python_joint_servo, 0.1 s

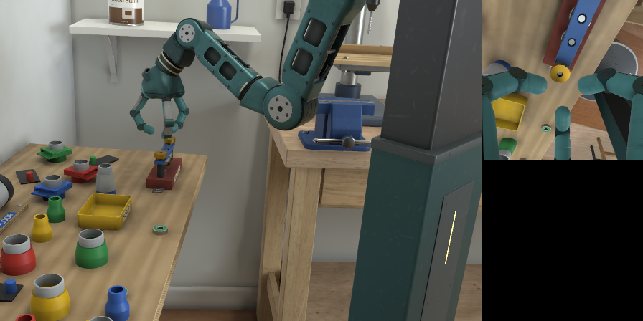R joints -12 11 112 13 -85 163, 468 112 125, -1 0 -100, -84 -55 1, 38, tips 0 -28 136, 23 13 136, -23 13 136. Torso joints 739. Base. Camera -500 880 501, 65 -69 -33, -72 -70 6
arm.servo_j([-0.217, 0.191, 1.948, 0.233, -1.481, 2.840])
arm.gripper.move(0.038)
arm.move_thumb(0.000, -0.028, 0.136)
arm.move_index(0.023, 0.013, 0.136)
arm.move_middle(-0.023, 0.013, 0.136)
torso.move(0.739)
base.move(0.000, 0.000, 0.000)

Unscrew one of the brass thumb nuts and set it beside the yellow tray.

arm.servo_j([-0.237, 0.164, 1.904, 0.204, -1.397, 2.860])
arm.move_thumb(0.000, -0.027, 0.137)
arm.move_index(0.023, 0.014, 0.137)
arm.move_middle(-0.023, 0.014, 0.137)
